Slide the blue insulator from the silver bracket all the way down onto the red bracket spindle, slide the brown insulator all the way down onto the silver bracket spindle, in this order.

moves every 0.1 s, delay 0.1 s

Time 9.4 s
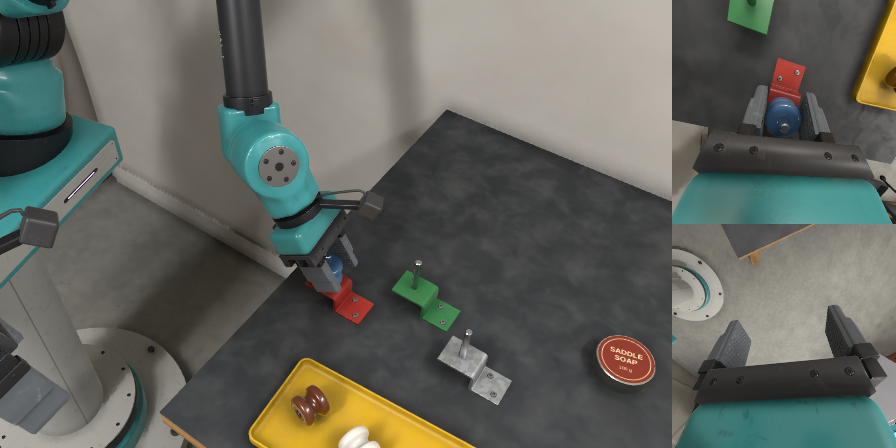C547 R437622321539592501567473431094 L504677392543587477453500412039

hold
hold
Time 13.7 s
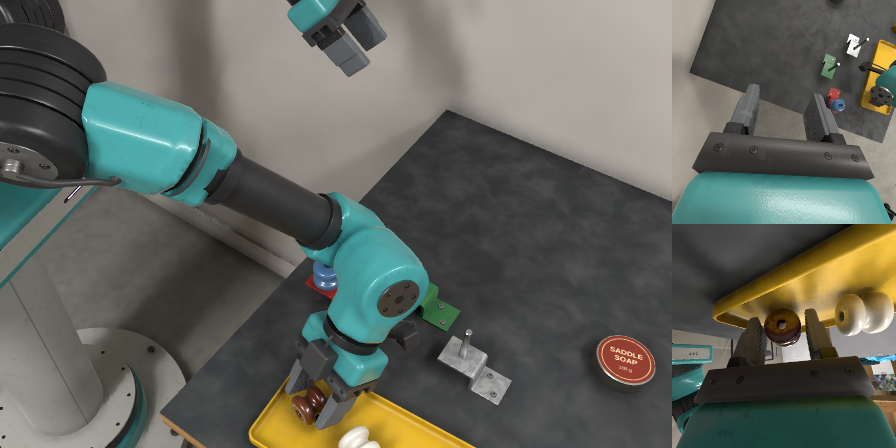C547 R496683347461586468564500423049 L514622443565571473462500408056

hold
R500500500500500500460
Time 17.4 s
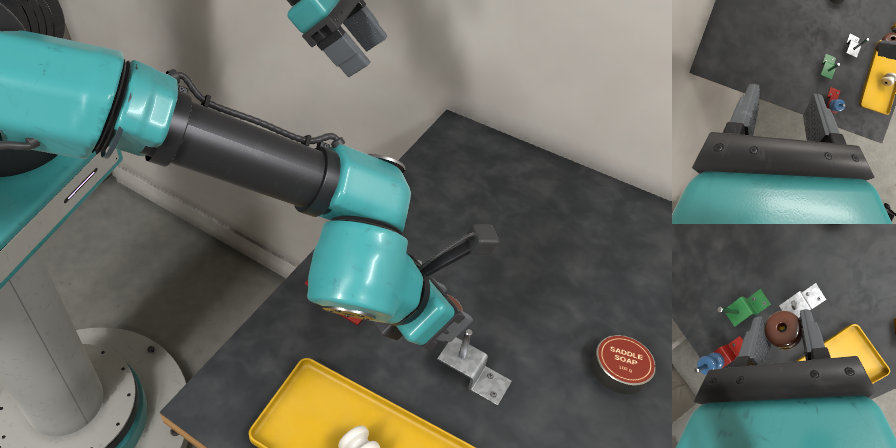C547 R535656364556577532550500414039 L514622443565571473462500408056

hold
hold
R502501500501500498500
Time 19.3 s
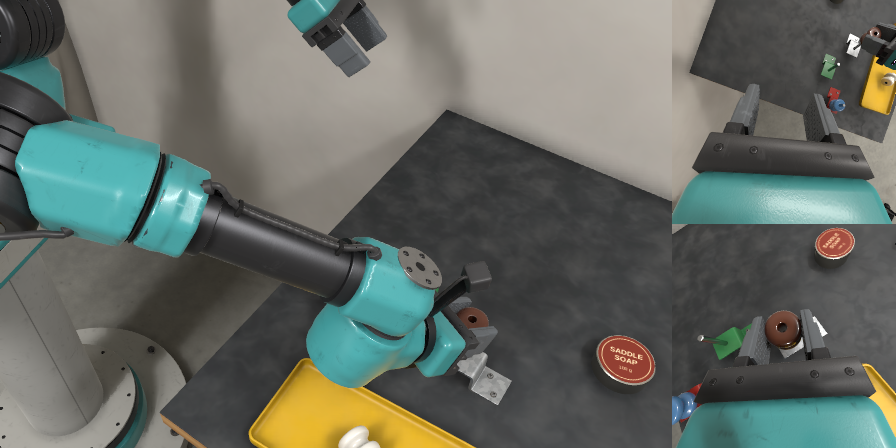C547 R545665365574552543550500413039 L514622443565571473462500408056

hold
hold
R500504500
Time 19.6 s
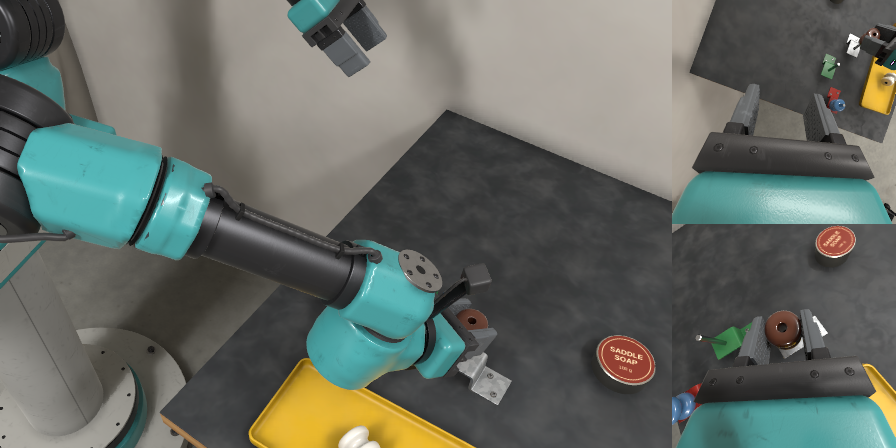C547 R545666365574552543550500413039 L514622443565571473462500408056

R500509500
R500514500
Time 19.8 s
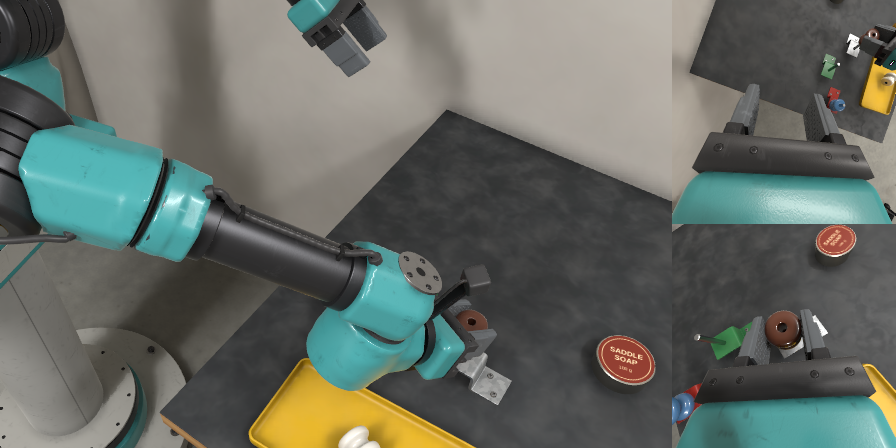C547 R545667365574552543550500413039 L514622443565571473462500408056

R500517500
R500518500
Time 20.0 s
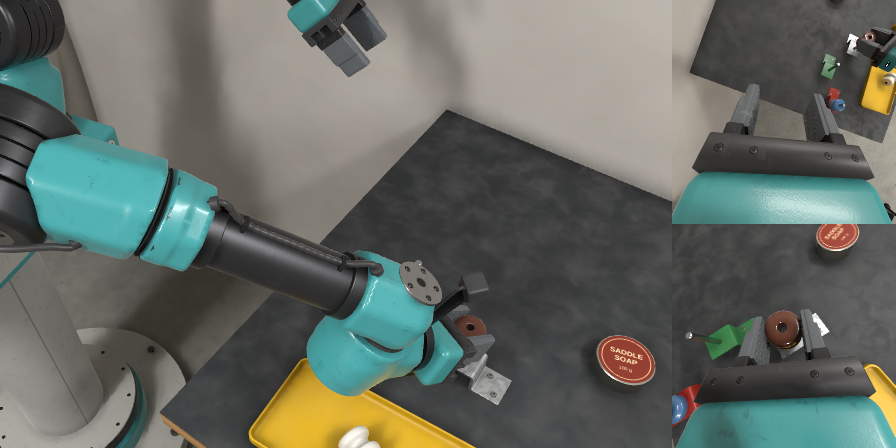C547 R545670365574552543550500413039 L514622443565571473462500408056

R500515500
R500511501
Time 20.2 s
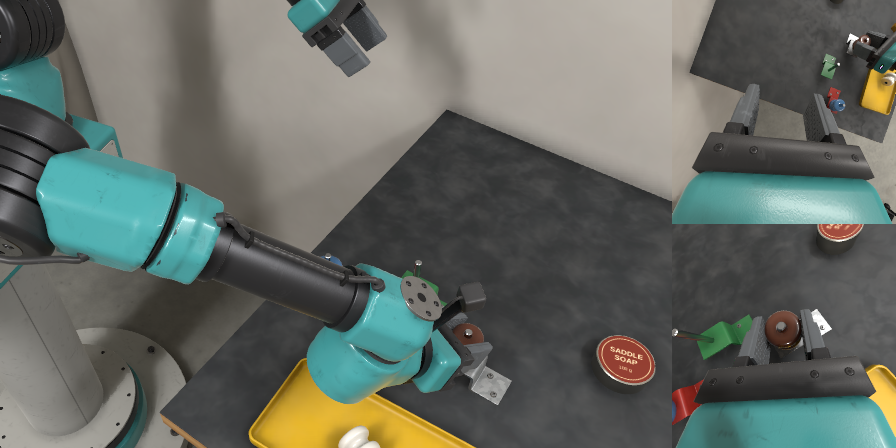C547 R545674365574552543550500413039 L514622443565571473462500408056

R500508501
hold
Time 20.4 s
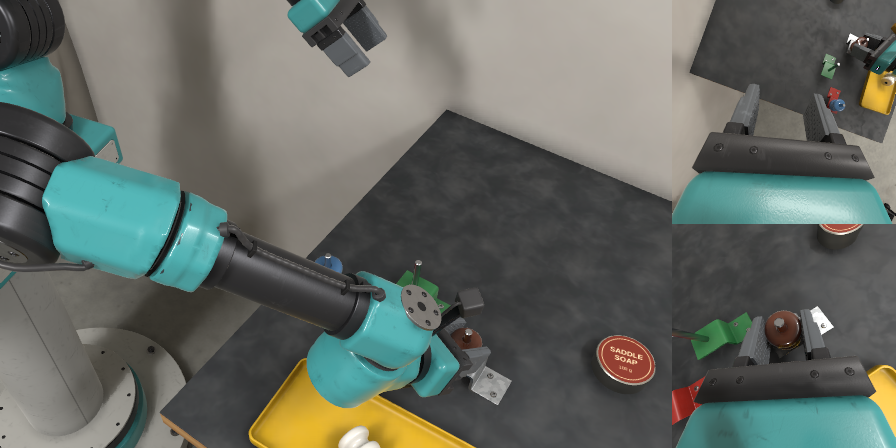C547 R545676365574552543550500413039 L514622443565571473462500408056

hold
R500502500500500500517
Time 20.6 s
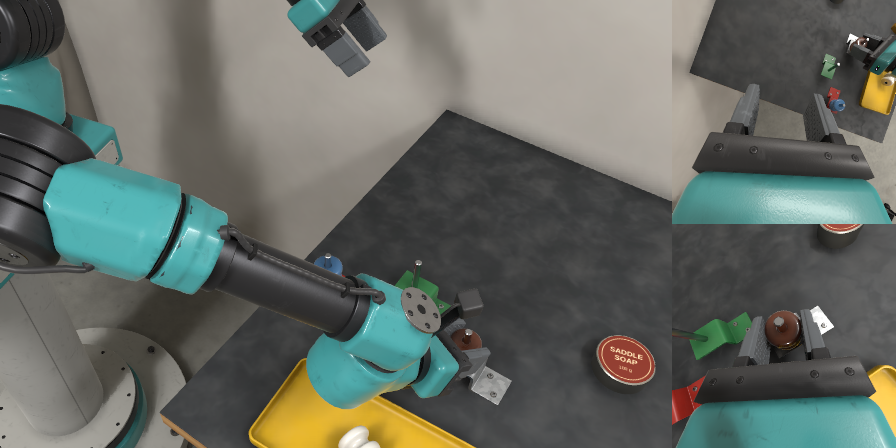C547 R545676365574552543550500413039 L514622443565571473462500408056

hold
hold
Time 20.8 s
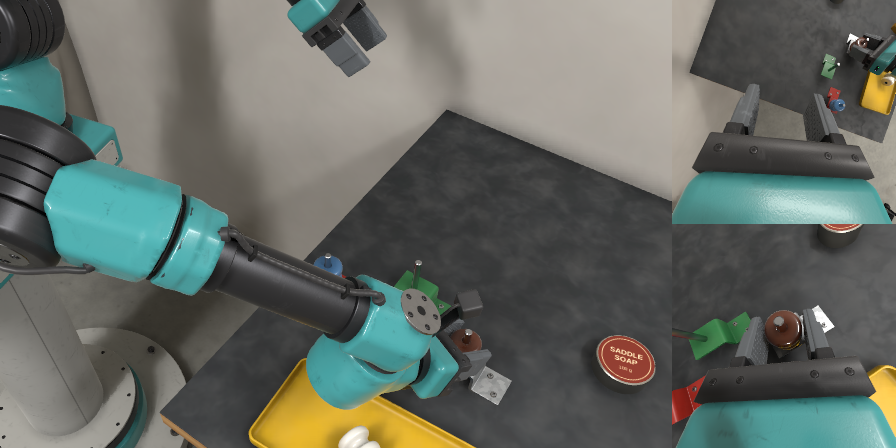C547 R545677365574552543550500413049 L514622443565571473462500408056

hold
R500497500
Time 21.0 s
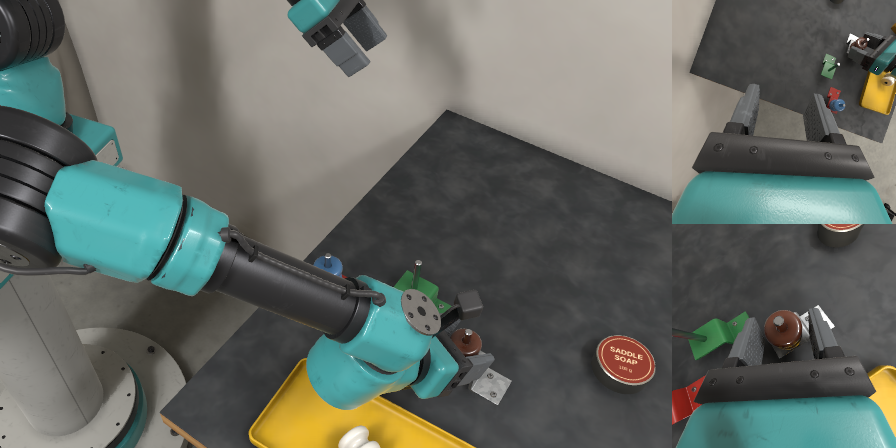C547 R545677365574552543550500413056 L514622443565571473462500408056

R498493499
R496486498
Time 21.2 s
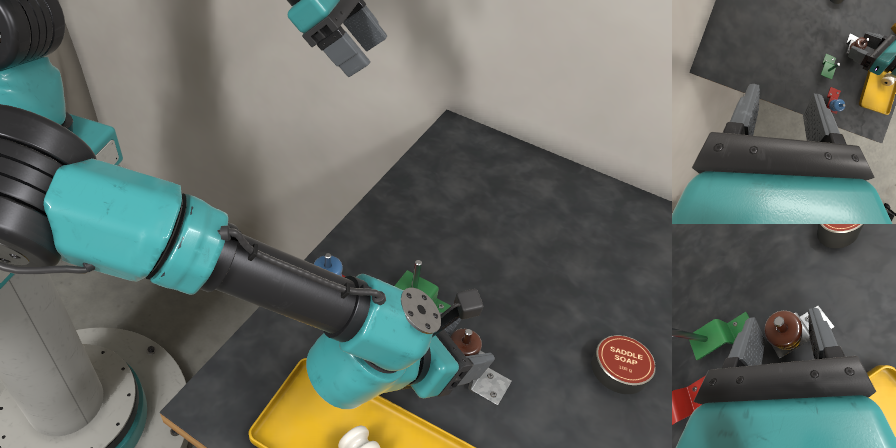C547 R545676365574552543550500413056 L514622443565571473462500408056

R493478496
R490471496500500500524
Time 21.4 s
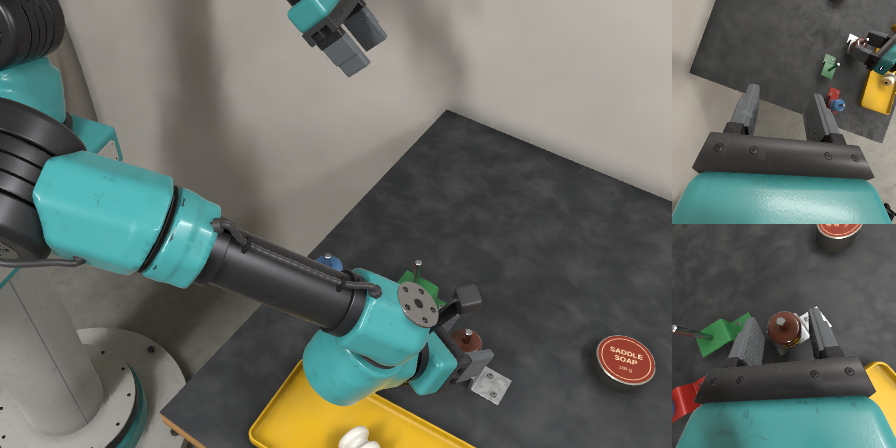C547 R543672365574552543550500413056 L514622443565571473462500408056

R487467496
R484465498
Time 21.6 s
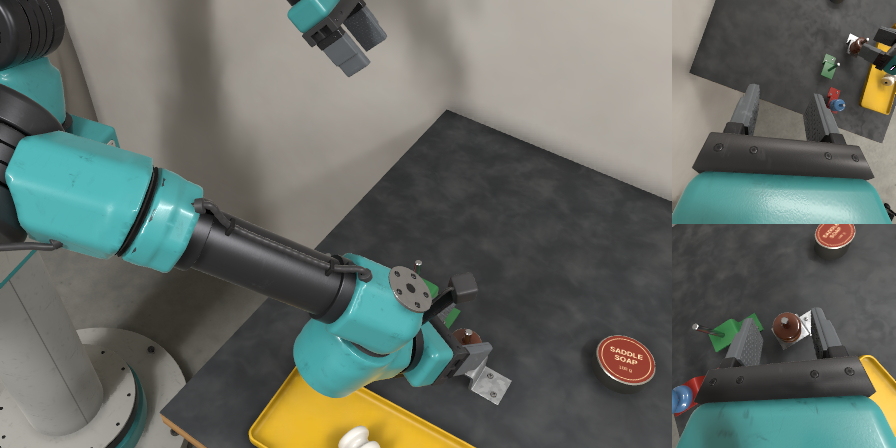C547 R541665363574551543550499413066 L514622443565571473462500408056

R480463500
R478464502
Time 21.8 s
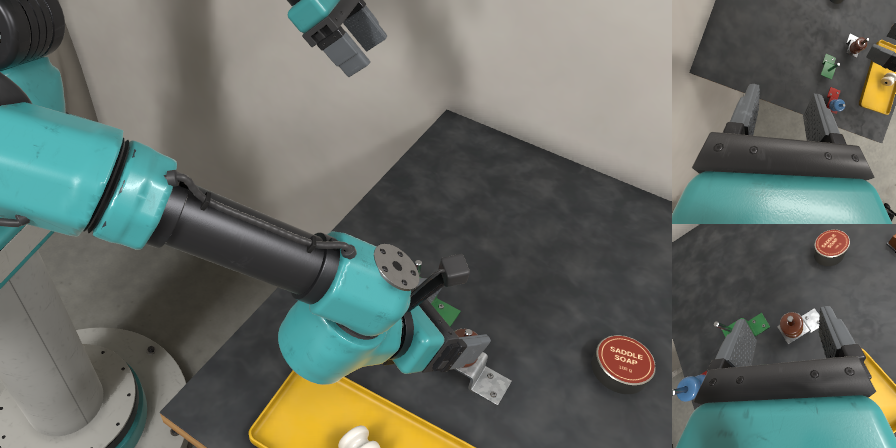C547 R537657363574551543550499413080 L514622443565571473462500408056

R478467503
R481471503
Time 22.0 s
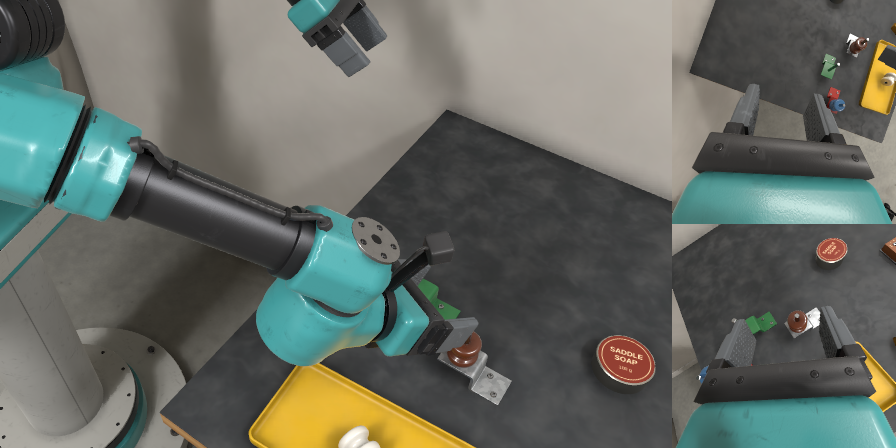C547 R532650363575551542550500413080 L514622443565571473462500408056

R485477502
R489484502
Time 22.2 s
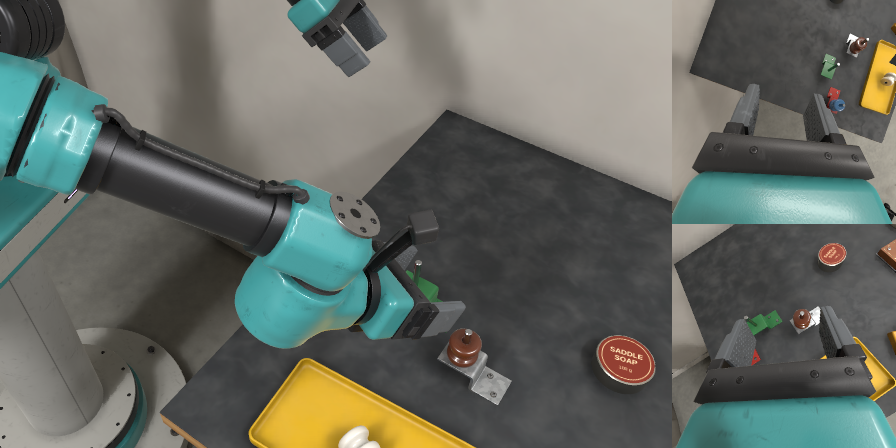C547 R528644364575551542550499413080 L514622443565571473462500408056

R493489501
R497494501
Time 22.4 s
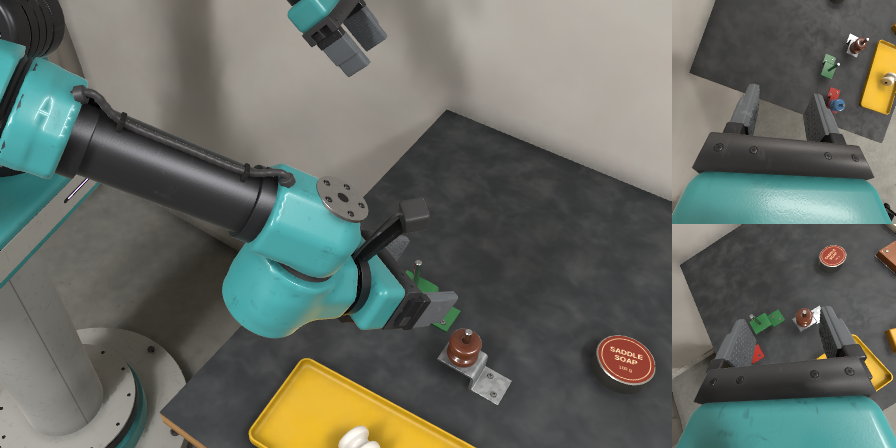C547 R526640364574551542550499413080 L514622443565571473462500408056

R499499500
hold
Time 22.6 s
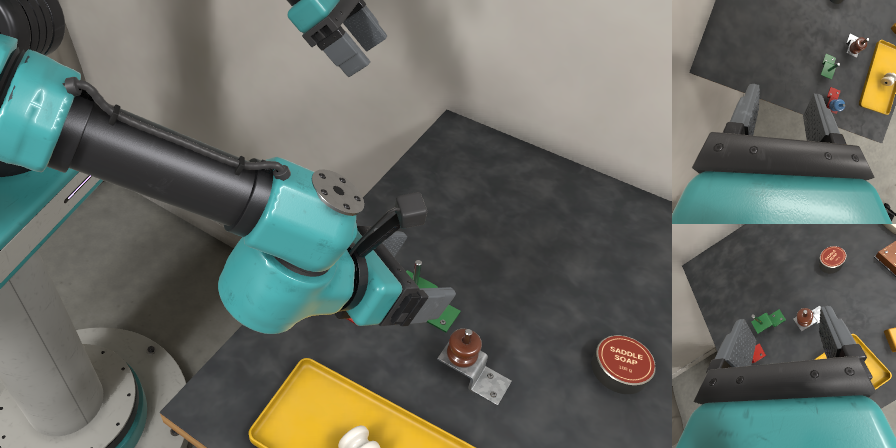C547 R525640365574552543550500413080 L514622443565571473462500408056

hold
hold
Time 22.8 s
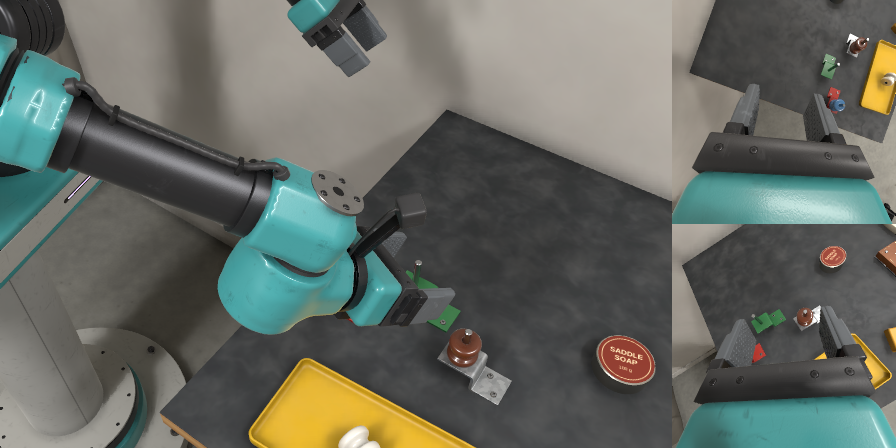C547 R525640364574552543550500413080 L514622443565571473462500408056

hold
hold
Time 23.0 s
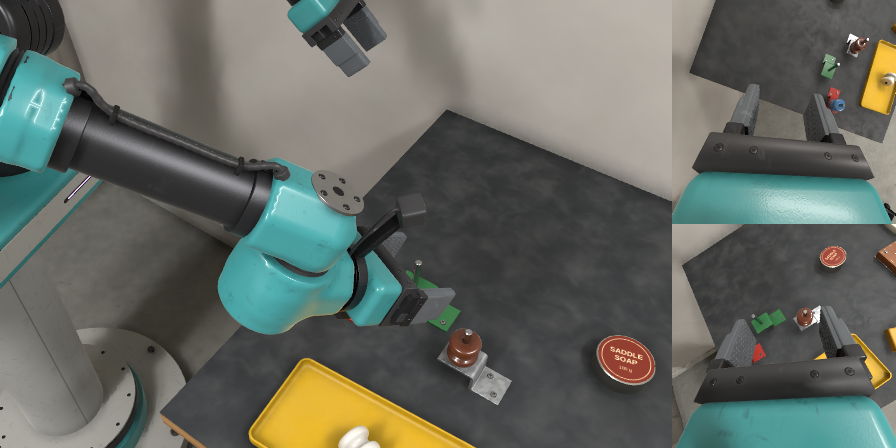C547 R525640364574552543550500413080 L514622443565571473462500408056

hold
hold
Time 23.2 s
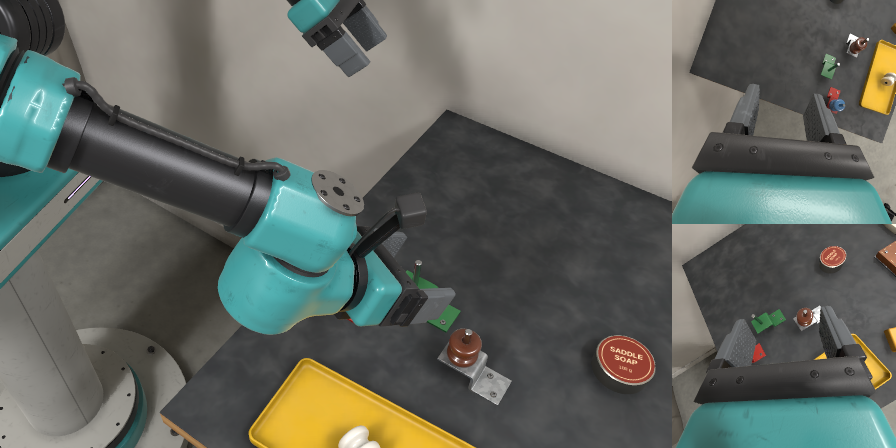C547 R525640364574552543550500413080 L514622443565571473462500408056

hold
hold
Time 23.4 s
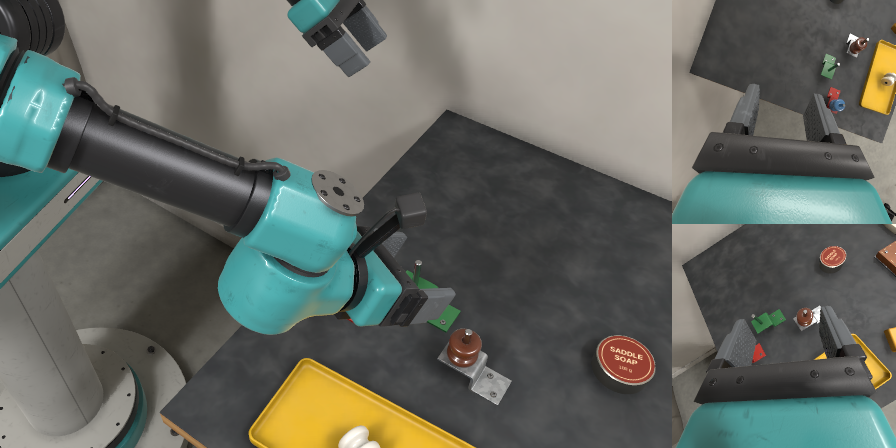C547 R525640364574552543550500413080 L514622443565571473462500408056

done
